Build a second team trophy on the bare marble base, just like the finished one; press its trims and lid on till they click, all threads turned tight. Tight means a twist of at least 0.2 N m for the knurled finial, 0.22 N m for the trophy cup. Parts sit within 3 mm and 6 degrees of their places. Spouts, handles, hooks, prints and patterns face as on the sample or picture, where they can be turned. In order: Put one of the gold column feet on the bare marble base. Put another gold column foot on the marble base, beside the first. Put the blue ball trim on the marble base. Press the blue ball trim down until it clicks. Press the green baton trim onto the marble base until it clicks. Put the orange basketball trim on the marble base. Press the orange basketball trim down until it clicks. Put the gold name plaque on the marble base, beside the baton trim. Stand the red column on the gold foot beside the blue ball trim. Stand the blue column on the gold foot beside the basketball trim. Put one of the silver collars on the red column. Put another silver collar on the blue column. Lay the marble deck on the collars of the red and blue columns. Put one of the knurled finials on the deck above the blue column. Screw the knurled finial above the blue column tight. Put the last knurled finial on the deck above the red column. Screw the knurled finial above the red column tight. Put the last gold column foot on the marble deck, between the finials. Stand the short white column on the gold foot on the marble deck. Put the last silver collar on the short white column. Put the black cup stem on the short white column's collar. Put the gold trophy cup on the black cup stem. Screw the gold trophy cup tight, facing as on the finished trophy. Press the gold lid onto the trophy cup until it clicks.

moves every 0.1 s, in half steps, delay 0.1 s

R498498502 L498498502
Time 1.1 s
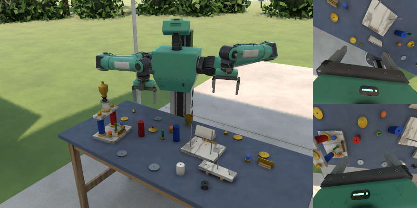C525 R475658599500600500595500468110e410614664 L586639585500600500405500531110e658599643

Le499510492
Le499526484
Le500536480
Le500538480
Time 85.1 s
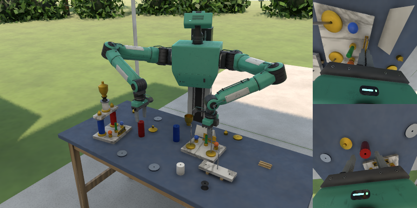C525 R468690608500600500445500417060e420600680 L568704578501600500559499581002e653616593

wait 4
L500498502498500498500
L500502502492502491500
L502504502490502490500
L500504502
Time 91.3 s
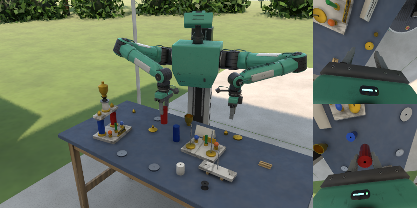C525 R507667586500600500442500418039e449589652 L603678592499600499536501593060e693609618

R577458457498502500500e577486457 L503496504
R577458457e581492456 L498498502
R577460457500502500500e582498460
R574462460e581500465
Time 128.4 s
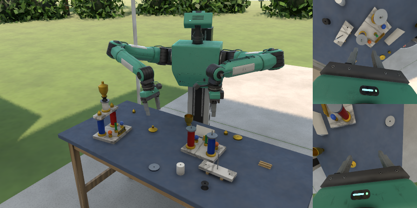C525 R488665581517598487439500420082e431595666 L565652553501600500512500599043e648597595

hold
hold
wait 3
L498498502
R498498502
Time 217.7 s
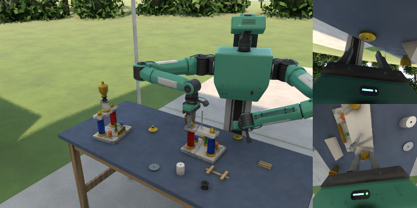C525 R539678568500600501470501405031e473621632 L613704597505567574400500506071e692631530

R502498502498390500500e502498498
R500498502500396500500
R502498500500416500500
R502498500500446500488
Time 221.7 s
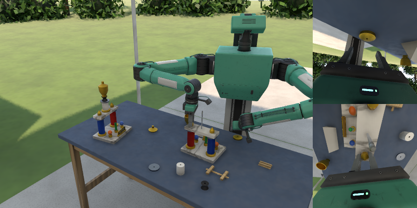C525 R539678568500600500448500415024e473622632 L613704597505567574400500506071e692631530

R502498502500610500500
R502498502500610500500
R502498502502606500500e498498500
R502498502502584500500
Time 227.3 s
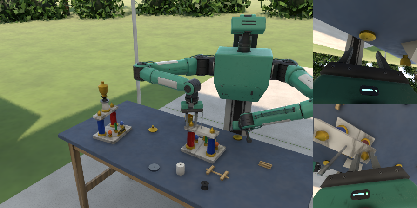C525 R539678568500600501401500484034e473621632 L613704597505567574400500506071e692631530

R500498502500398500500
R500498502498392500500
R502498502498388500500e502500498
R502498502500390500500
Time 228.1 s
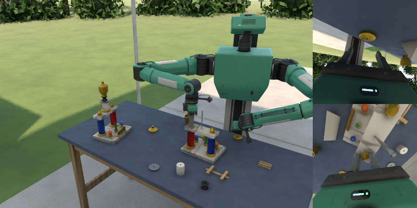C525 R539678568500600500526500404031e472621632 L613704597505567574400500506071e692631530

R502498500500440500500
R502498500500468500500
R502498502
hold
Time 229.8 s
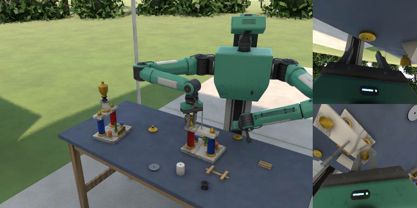C525 R539678568500600500401500487024e472620632 L614704597505567574400500506071e692631530

R502498502500500500507
R502498502500448500500
R500496502500414500500
R500496502500398500500
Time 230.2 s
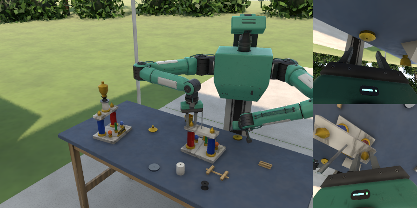C525 R539678568501600501403501476031e472621632 L613704597505567574400500506071e692631530

R502498502498392500500e502496498
R502500502498388500500
R502498502498390500500
R502498500500390500500
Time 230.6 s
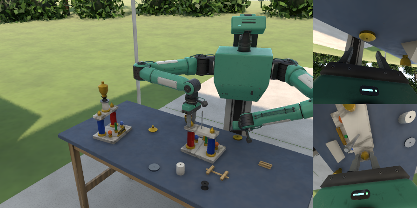C525 R539678568500600500451500413031e472621632 L613704597505567574400500506071e692631530

R502498500500390502500
R502498502498396500500e502500498
R502498502498416500500
R500498502500446500488
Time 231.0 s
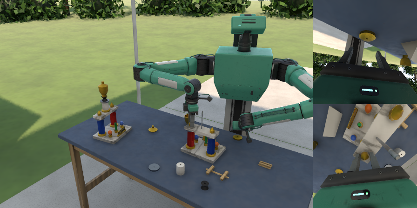C525 R539678568500600500526500404031e472622632 L613704597505567574400500506071e692631530

R502498502500500500500
R502498502500550500500
R502498502500586500500e503494495
R502498502500602500494
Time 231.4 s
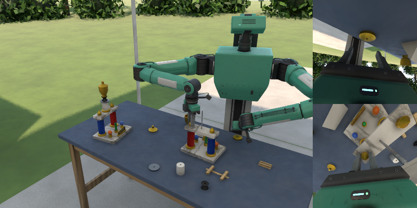C525 R539678568500600500516500401024e472621632 L613704597505567574400500506071e692631530

R502498502502610500500
R500498502502610500500
R500498502502610500500e500498498
R502498502502610500500
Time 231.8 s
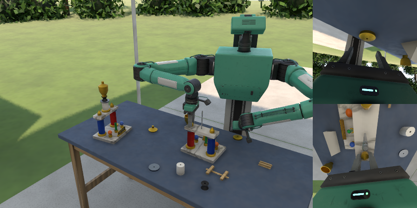C525 R539678568500600500431500427024e472621632 L614704597505567574400500506071e692631530

R502498502500610500500
R502498502500606500500e502496498
R502498502502584500500
R502498502502556500510
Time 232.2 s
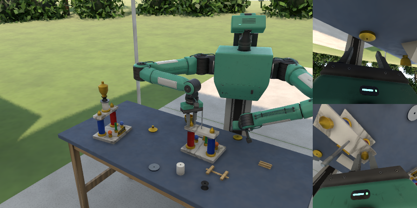C525 R539678568500600501400500493024e473621632 L614704597505567574400501506071e692631530

R500498502500502500507
R500498502500448500500
R502498502500414500500
R502498502498396500500
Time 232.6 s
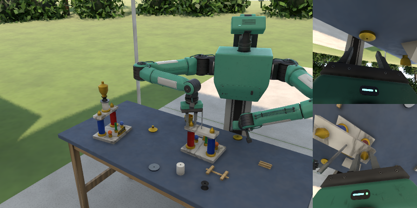C525 R539678568500600501403501476031e473621632 L613704597505567574400500506071e692631530

R502498502498392500500e502498498
R502498502500392500500
R502498500500390500500
R502498502498390500500
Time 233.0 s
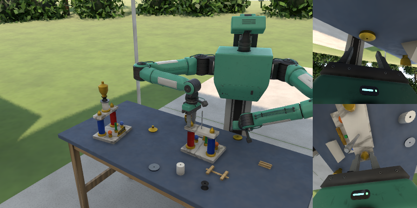C525 R539678568500600501450501413031e473622632 L613704597505567574400500506071e692631530

R500498502498388500500e498498502
R500498502500392500500
R502498500500414500500
R502500502500446500488
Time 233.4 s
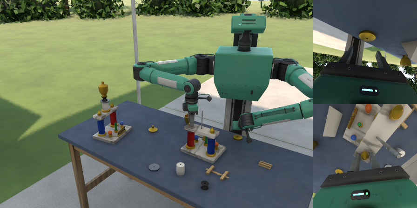C525 R539678568501600500527500404031e472622632 L613704597505567574400500506071e692631530

R502498502500502500500
R502496502500552500500
R502496502500586500500e503496495
R502496502500602502494
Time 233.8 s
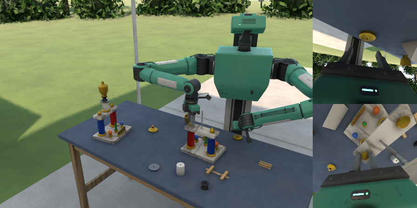C525 R539678568501600500506500400024e472622632 L613704597505567574400500506071e692631530

R502496502500610500500
R502496502500610500500e503494495
R502496502502610500500
R502496502502610500500
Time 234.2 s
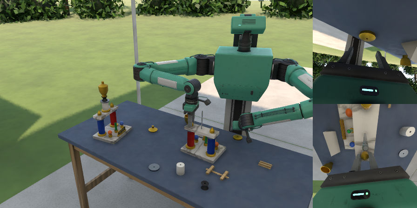C525 R539679568500600500439500421024e473621632 L613704597505567574400501506071e692631530

R502496502500610500500
R502496502500606500500
R502496502500584500500e503496495
R502496502500554500510
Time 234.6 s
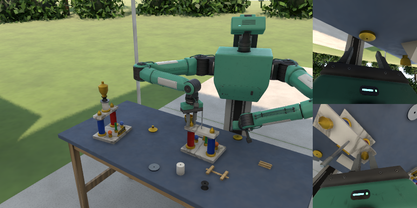C525 R539679568500600500401500487024e473621632 L613704597505567574400500506071e692631530

R502496502500502500507
R500498502500448500500
R500500502500414500500
R502500502500396500500e500498498
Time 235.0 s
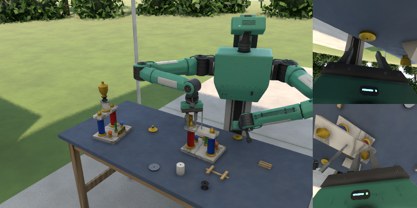C525 R539678568500600500403500476031e472622632 L613704597505567574400500506071e692631530

R502498502500390500500
R502498502498390500500
R502500500498392500500
R500498500500390500500e503496495
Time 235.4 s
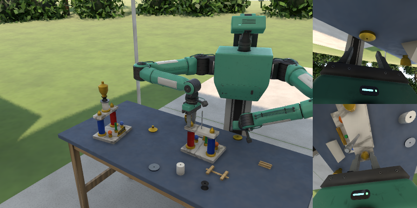C525 R539678568500600500460500408031e472622632 L613704597505567574400500506071e692631530

R502498502500390500500
R502496502498394500500
R502496502498414500500
R500498502500440500500
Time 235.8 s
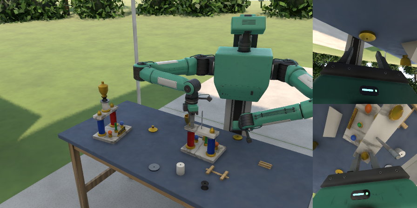C525 R539678568501600500533500405031e472622632 L613704597505567574400500506071e692631530

R502500502500470500500
R502498502500490502500
hold
hold
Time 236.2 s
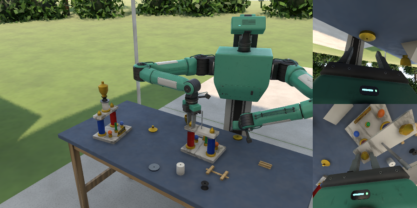C525 R539678568500600500546500411031e473622632 L613704597505567574400500506071e692631530

R502498502500532500488
R500498500500566500500e498496500
R500498502500590500500
R500498502500602500500
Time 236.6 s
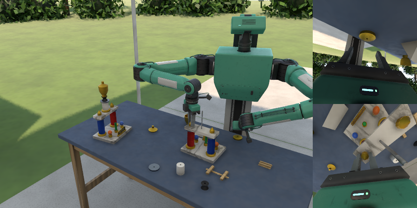C525 R539678568500600500515500401024e472621632 L613704597505567574400500506071e692630530

R500498502500608500494e502500498
R500498502500612500500
R500498502500610500500
R500498502500612500500e503496495
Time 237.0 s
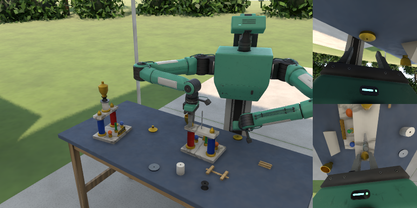C525 R539678568500600500439500421024e472622632 L614704597505567574400500506071e692631530

R500498502500612500500
R500498502500604500500
R500498502500572500500
R502498502500468500500
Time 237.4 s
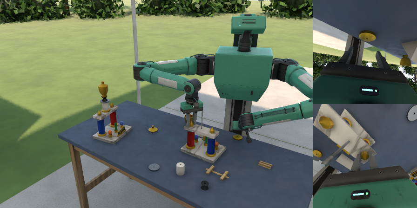C525 R539678568500600500401500488024e472621632 L613704597505567574400500506071e692631530

hold
hold
hold
hold
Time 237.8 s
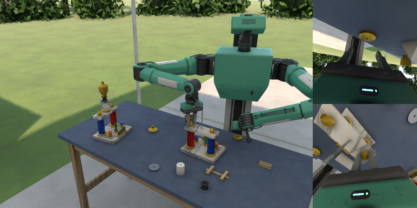C525 R539678568500600500406500465024e472622632 L613704597505567574400500506071e692631530

R502498502500504500500
R502498502500512500500
R502498502500516500500
R502498502500514500500
hold
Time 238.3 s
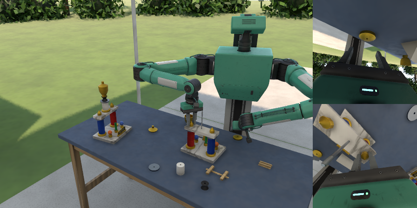C525 R539678568500600500404500473024e472622632 L613704597505567574400500506071e692631530

hold
hold
L502516502
L502532502
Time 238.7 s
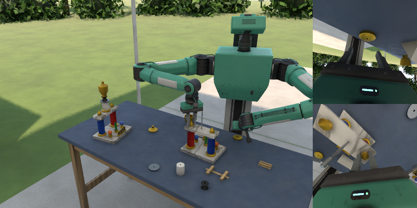C525 R539678568500600500404500473024e472622632 L613706597505567574400500506071e692632530

L502544502
L500544502
L500536502
L502522502
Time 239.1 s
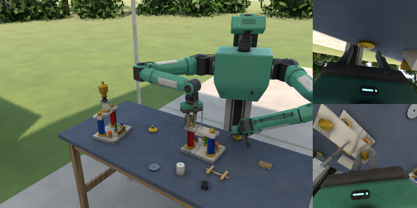C525 R539678568500600500404500474024e472622632 L613714597505567574400500506071e690638530

L502510502
hold
R500498502500502500515 L500500500500500500460
L500500500500500500460
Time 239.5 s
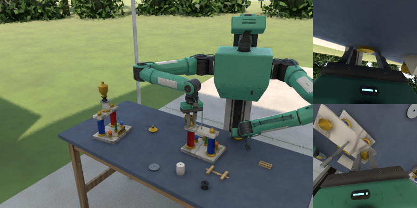C525 R539678568500600500404500474026e472622632 L613716597505567574400500506071e690639530

L500500502498500500460
L502500502498500500490
L502500502500500500490
L502500502500500500490
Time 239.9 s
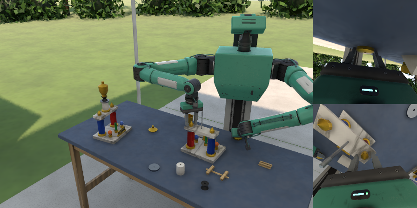C525 R539678568500600500403500474039e472622632 L613716597505567574400500506052e690639530

hold
hold
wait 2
R502478502e502486498 L502482502
R500458502e502476498 L502462502e503470495
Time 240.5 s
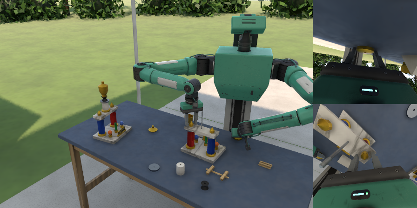C525 R539678568500600500403500474039e472621632 L613716597505567574400501506052e690638530

R500442500498498502500 L500440500
R499438494 L494424501500496500500
R493450475500494500500 L482412499500492500500
R485468454500488500521 L469404496500488500500
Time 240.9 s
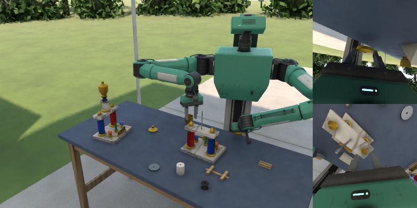C525 R538666567499600499404499473039e473616631 L612702597504568573400500504052e692628529

R477484433500482500500 L456406494500484500500
R473496418500476500500 L446412494502480500500e488454500
R471512410500474502500e523502451 L440414493502478502500e482450501
R471526412500476502500 L435414492500478502500
